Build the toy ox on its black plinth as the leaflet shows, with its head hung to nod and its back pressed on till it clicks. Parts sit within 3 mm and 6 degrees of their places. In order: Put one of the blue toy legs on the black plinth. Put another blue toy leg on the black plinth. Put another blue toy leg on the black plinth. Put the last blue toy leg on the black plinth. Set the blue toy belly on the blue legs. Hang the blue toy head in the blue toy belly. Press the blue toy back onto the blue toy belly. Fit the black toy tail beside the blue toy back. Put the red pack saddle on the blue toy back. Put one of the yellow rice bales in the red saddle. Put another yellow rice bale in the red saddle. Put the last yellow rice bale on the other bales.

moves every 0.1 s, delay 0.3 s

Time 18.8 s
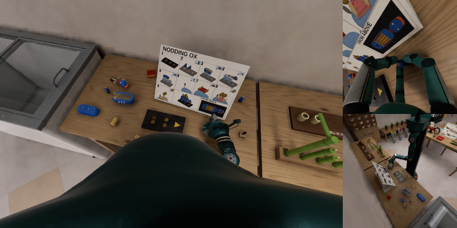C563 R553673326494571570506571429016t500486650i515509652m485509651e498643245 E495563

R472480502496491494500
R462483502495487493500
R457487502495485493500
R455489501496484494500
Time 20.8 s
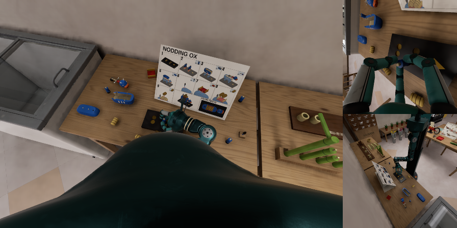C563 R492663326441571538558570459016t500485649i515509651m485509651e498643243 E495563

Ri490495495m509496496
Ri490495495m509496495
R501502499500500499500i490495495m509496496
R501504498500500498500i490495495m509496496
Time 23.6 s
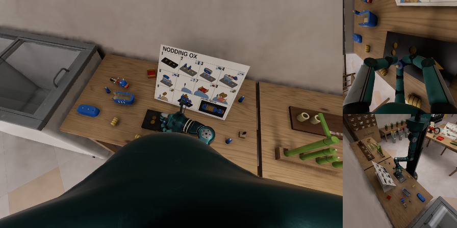C563 R492667325443573537560568458016t500485650i514508651m484509652e498643243 E495563

R500503502492500498500i492499497m511493494
R500505501495499498500i493499497
R500507500i493499497
R500507500i493499497
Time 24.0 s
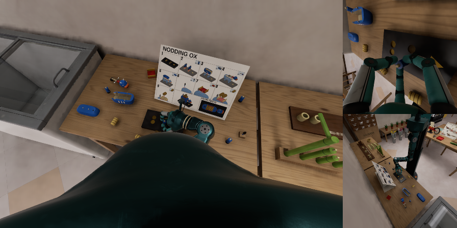C563 R493668325445578530562562452016t500485650i514508651m484509651e500643245 E495563

R500507500i492499497m511493494
R500506500i492499497m511493494
R500504500i492499497
Ri492499498m511493495
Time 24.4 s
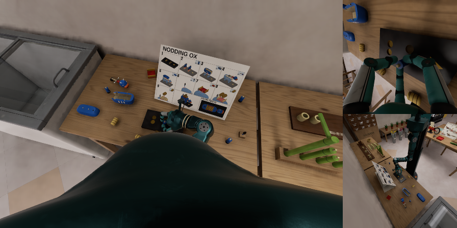C563 R493671326446580526563559450016t500485650i515508651m484509651e501643246 E495563

Ri493499498m510493495
R500501500i493499498m510493495
Rt500502499i494499498m507495496
Rt500501500i498500500m503498499
R500500500t500499500i501500500m499500500
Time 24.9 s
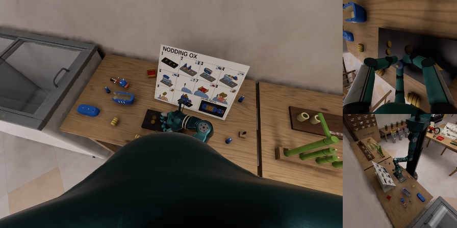C563 R493672326446580526563559450016t500485650i515508651m484509651e500643246 E495563

Ri501501500
Rt500498500i502501500m499501500
Rt500497500i502501500m498501500
Rt500497500i502501500m498501500
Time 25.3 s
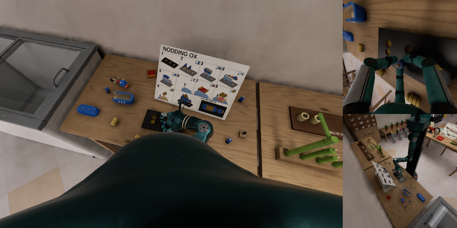C563 R493672325446580526563559449018t500485650i516509651m483510652e500643246 E495563

hold
Rt500496501i503501500m498501500
Rt500496502i503502501
Rt500496502m498501501
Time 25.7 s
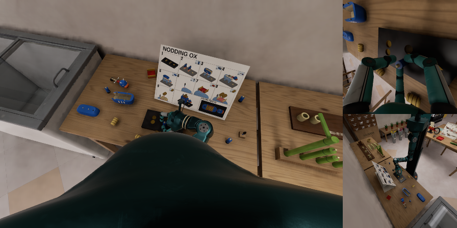C563 R493672325446580526563559449024t500482650i518510651m481511652e500643246 E495563

Rt500497502
Rt500498501
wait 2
R500491500
R501481499500501500500t500498500i503501500m498501500
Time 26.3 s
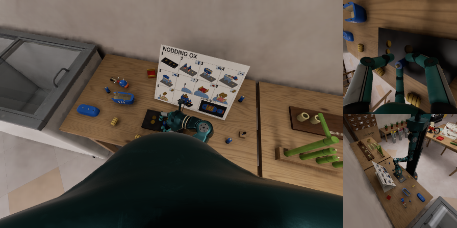C563 R493672325446580526563559449031t500476652i521512652m479512652e500643246 E495563

R508477497501503497500t500496500i504502500m497502500
R517478493501506494500
R528484489502510491500
R537491485504512489500
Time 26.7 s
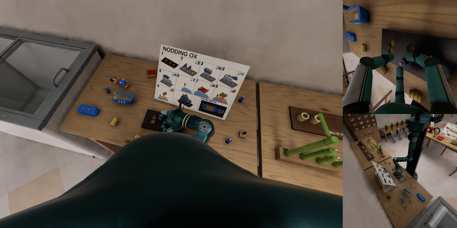C563 R493667325447580526563559449034t500475653i522513652m478513653e500643246 E495563

R543496482504514488500
R546498480504515489500
R548500479503516491500
R550500478503516493500
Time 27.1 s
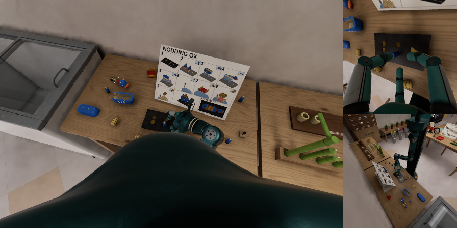C563 R504661321460585535563553443039t500472653i524514652m476514653e498643243 E495563

R551500478503517495500
R551501478504518497500
R551502479505518499500
R551503480506518502500
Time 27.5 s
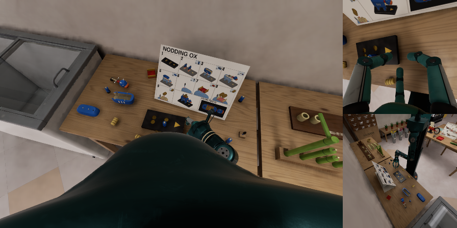C563 R528660311483586548553549431039t500472653i524514652m476514653e493643242 E495563

R551504481507517505500
R552505482508515508500
R551507484509513510500
R547509487508511511500
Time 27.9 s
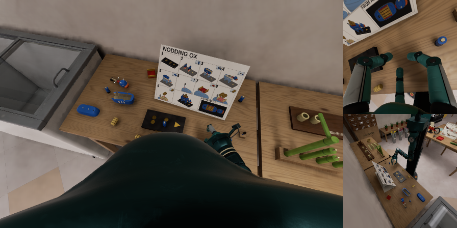C563 R550661303496581558533556424039t500472653i524514652m476514653e495643245 E495563

R536511494506508509500
R523511500504505506500
R510507502
hold
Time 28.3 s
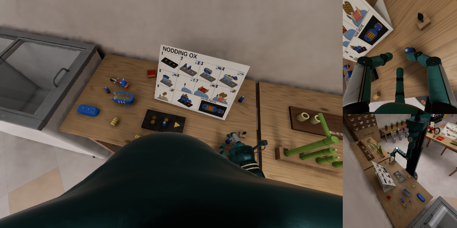C563 R570664297495573568510568428039t500472653i524514652m476514653e508643246 E495563

R500500500
R500500500500500500500
hold
hold
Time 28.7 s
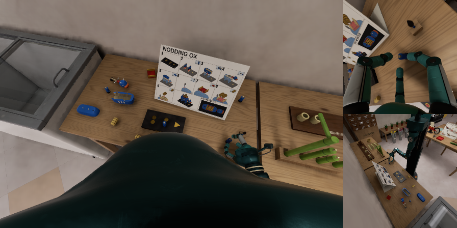C563 R574666297494571570506571429039t500472653i524514652m476514653e513643246 E495563

R499502503
R499505506
R499509509
R499512511t500504500i498499500m503498500
R499512512t500509500i493496500m508496500
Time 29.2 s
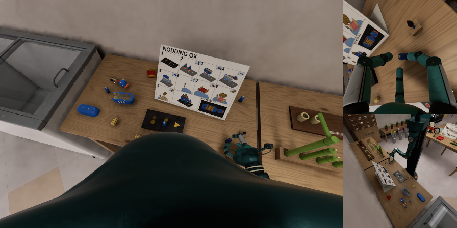C563 R574666297494571570505571429039t500472653i524514652m476514653e513643246 E495563

R499510510t500512500i490494500m510494500
R499505505t500503499i497498499m504498499
Rt500506497i492495496m508495496
R500500500t500502499i499499499m502499499
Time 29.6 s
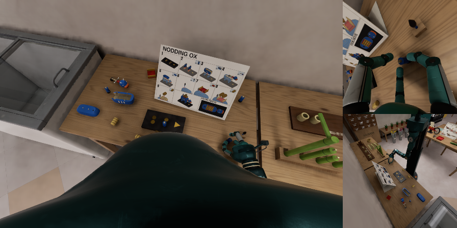C563 R574671302494571570505571429033t500476653i522513652m478512653e512643246 E495563

Rt500505499i495497499m506497498
Rt500506498i491495497m509495496
Rt500507497i489494495m511494495
Rt500505498
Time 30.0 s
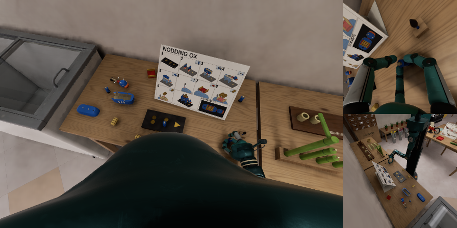C563 R574672303494571570506571429019t500483651i517510651m485509651e512643247 E495563

hold
Ri489494495m511494495
hold
R500498500
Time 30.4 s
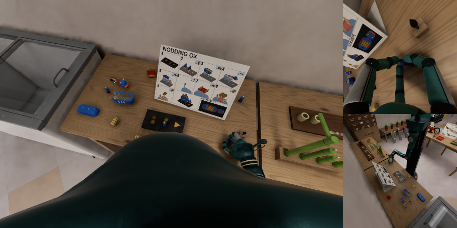C563 R574673303494571570505571429014t500488650i516509652m485508652e512643247 E495563

R499491500
R496483501500499499500
R482480506498496495500
R465482511495492492500i489494495
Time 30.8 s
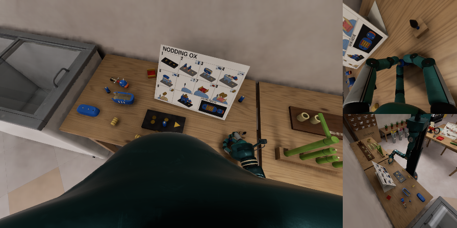C563 R574672303494571570505571429014t500489650i516509652m486508652e512643247 E495563

R454486514494489490500i489494495
R450489514494487490500i489494495
R449491514495486492500i489494495m511494494
R450491513495485494500t500502499m511494494
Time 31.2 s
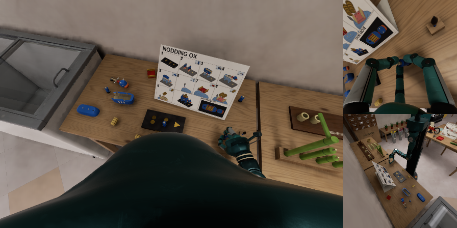C563 R564664306495575566517566427014t500489650i516509652m486508652e506643247 E495563

R450491512496485496500m511494494
R450491512497485497500i489495494m511495494
R449491513498484499500
R450491512499483501500
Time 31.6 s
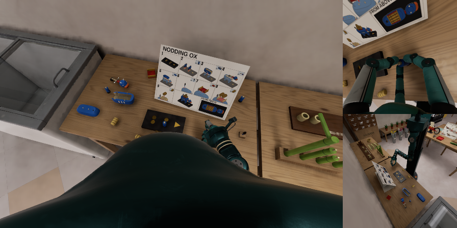C563 R542660312492581558540556427014t500488650i516509652m486508652e496643244 E495563

R450491512499483502500i489495495m511495495
R450491512499484503500i489495495m511495495
R450492513500484505500i489495495m511495495
R451494514500483507500i489495495m511495494
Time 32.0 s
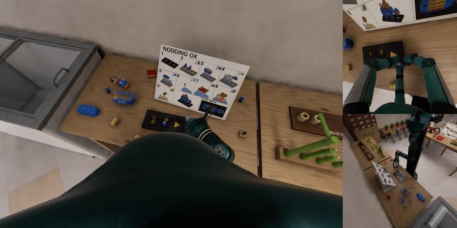C563 R520657317480583552557553437014t500488650i516509652m486508652e492643240 E495563

R453497515500483509500i489495495m511495494
R456499515500483510500i489495495m511495494
R460502515500484511500i489495495m511495495
R464506514500485511500i489495495m511495495
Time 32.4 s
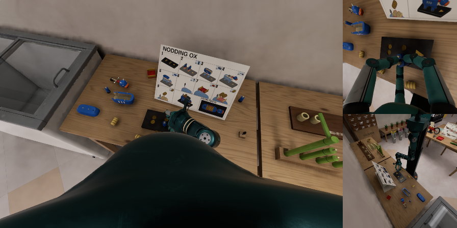C563 R498654322463582544567556451014t500488650i516509652m486508652e495643239 E495563

R470514513500487511500i489495495m511495495
R476521511501489510500i489495495m511495494
R487524507501494506500i489495495m511495494
R496522502i489495495m511495494
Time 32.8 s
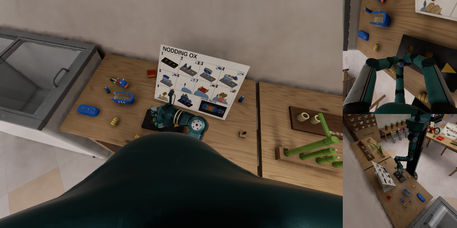C563 R483655327445576534568564464014t500488650i516509652m486508652e500643244 E495563

R500514500i489495495m511495495
Ri489495495m511495495
Ri489495495m511495495
Ri489495495m512495494
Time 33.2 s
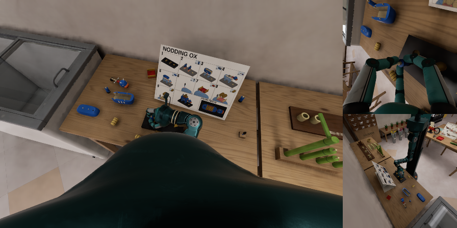C563 R476665329435571529565571471014t500488650i516509652m486508652e501643247 E495563

Ri489495495m512495494
R500504500i489495495m512495494
R500508499499500501500i489495495m512495494
R500509499i489495495m512495494
R501508500i489495495m512495494
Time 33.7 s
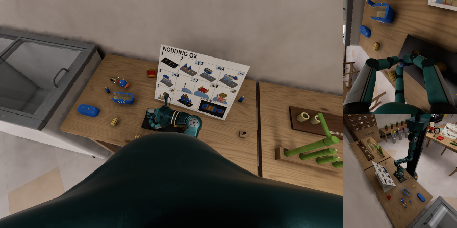C563 R476665330436571529565571471014t500488650i516509652m486508652e501643247 E495563

R501507501i489495495m512495494
R500507501i489495495m512495494
Ri489495495m512495495
Ri489495495m512496495
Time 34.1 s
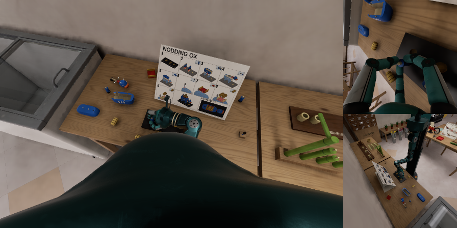C563 R476668329435570528564571471014t500488650i516509652m486508652e501643247 E495563

Ri489495495m512496494
Ri489496495m512496494
Ri491497496m509497496
Rt500501500i497499499m503499499
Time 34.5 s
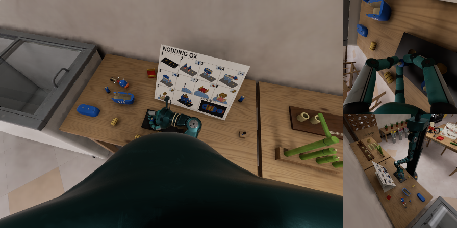C563 R476670330435571528564571471014t500488650i516509652m486508652e501643247 E495563

Rt500499500i501500500m499500500
Rt500498500i501501500m499501500
Rt500498500i501501500m499501500
Rt500497500i502501500m498501500
Rt500493501i505503500m495503500
Rt500492501
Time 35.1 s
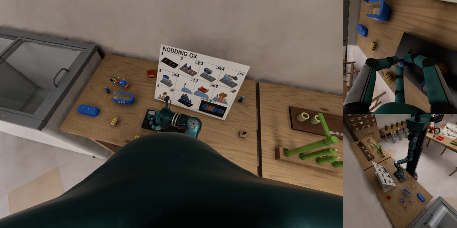C563 R476670330435571528564571471018t500487650i518510652m484509652e501643247 E495563

Rt500493502i502501500
Rt500495501
Rt500497501
hold
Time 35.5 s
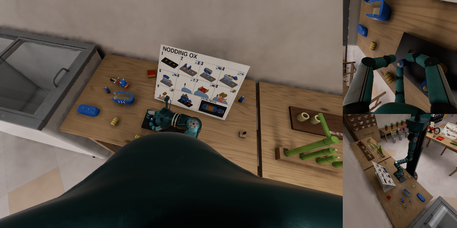C563 R476670330435571528564571471029t500479651i522513652m480512652e501643247 E495563

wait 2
R500491500
R502482500t500497500i503502500m497502500
R508477501500502497500t500496500
R517478504500505494500
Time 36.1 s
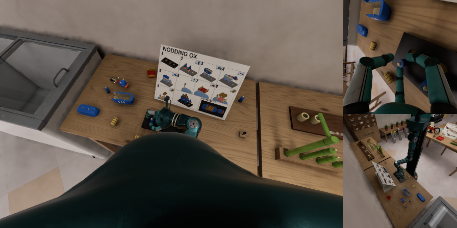C563 R476670330435571528564571471032t500476652i521512652m479512652e501643247 E495563

R528483507501509491500
R537489509501511489500
R543493510501513488500
R544495511501514488500
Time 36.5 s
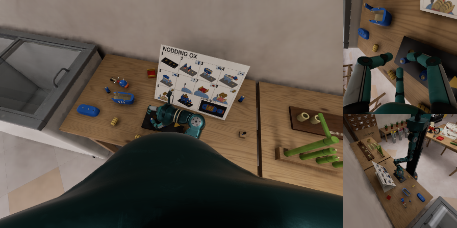C563 R481661331441574532567567468039t500472652i524514652m476514652e501643248 E495563

R546497512501515488500
R547497513501515489500
R549498512501515491500
R550499511501515492500
